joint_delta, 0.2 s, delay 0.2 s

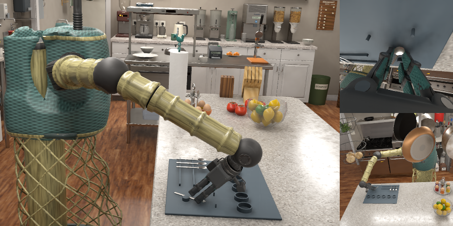R joints 111 53 34 60 -46 -104 16, 688 -647 38, -59 26 -76, -40 -91 0, 22. Torso joints 686. Base. Camera 750 -1898 665, -13 95 -28, 99 15 4

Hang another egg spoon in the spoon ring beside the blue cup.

R503504506505495497505490 B500500500
